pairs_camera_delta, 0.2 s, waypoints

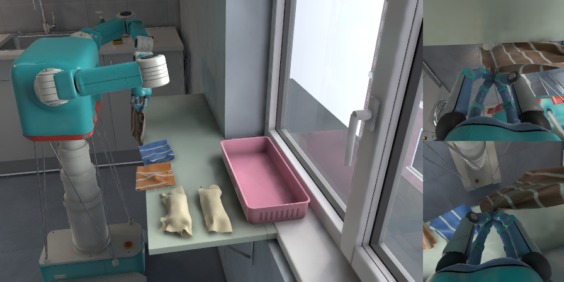R -296 -136 1599, -17 80 57, 77 -25 58, 1, tips 0 -9 123, 7 0 125, 0 6 121, -8 0 124. L -335 -229 1776, -17 94 30, 82 30 -49, 0, tips 0 5 121, 11 0 119, 0 -8 123, -9 0 124. Base. Camera 768, -1 -88 -47

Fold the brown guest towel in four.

R: position x=+22 y=+6 z=+6 rotation rx=+0.2 ry=+0.7 rz=-1.3 grip=-1 thumb thumb_x=+0 thumb_y=+28 thumb_z=-22 index index_x=-40 index_y=+0 index_z=-38 middle middle_x=+0 middle_y=-29 middle_z=-26 ring ring_x=+38 ring_y=+0 ring_z=-36 | L: position x=+22 y=+6 z=+6 rotation rx=+0.1 ry=+0.3 rz=-0.7 grip=-1 thumb thumb_x=+0 thumb_y=-23 thumb_z=-19 index index_x=-24 index_y=+0 index_z=-19 middle middle_x=+0 middle_y=+37 middle_z=-32 ring ring_x=+38 ring_y=+0 ring_z=-36 | base forward=+0 left=+0 turn_left=+0.0
